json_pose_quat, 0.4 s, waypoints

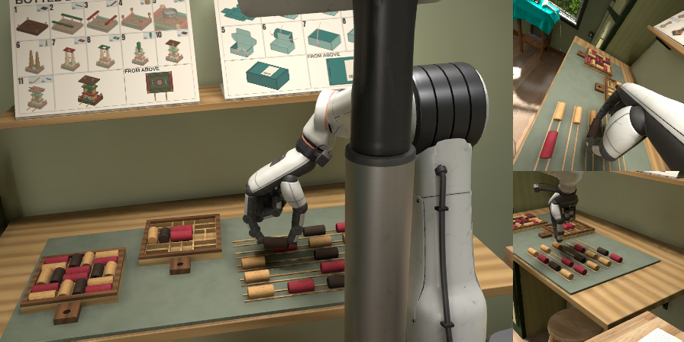R 551 66 93, -4 -1 -100, 47 88 -3, 28, tips 22 32 176, 21 100 178, 9 62 91, -14 58 81, -30 58 73. Base. Camera -401 340 629, 90 -23 -36, -27 -96 -6
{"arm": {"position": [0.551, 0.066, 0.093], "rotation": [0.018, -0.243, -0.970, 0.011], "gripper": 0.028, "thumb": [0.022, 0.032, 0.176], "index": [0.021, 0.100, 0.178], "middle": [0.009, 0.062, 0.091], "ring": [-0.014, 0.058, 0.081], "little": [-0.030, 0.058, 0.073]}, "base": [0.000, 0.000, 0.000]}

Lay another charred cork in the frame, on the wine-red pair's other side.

{"arm": {"position": [0.598, 0.100, 0.094], "rotation": [0.021, -0.387, -0.922, 0.018], "gripper": 0.014, "thumb": [0.022, 0.044, 0.174], "index": [0.023, 0.089, 0.176], "middle": [0.009, 0.064, 0.089], "ring": [-0.015, 0.060, 0.080], "little": [-0.031, 0.059, 0.072]}}
